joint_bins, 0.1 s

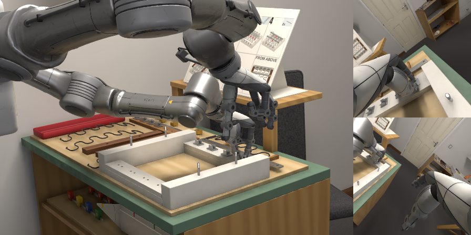R joints 55 103 -61 122 -108 48 -133, 502 -396 237, 0 0 -100, 100 -1 0, 104, tips 9 -10 133, 26 112 135, 7 113 135, -11 43 72. L joints 58 -1 -60 63 12 -75 72, 718 -142 61, 5 -1 -100, -100 0 -5, 1, tips 17 -38 134, 17 -63 135, 7 -49 68, -11 -46 61. Torso joints 751. Base. Camera -300 -1278 592, 56 79 -26, 81 -59 -5

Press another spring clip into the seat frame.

128 128 128 127 128 128 128 255 128 128 128 128 128 128 128 128 128 128 128 128 130 129 123 128 132 129 131 0 128 128 128 128 128 128 128 128 128 128 128 128 128 128 128 128
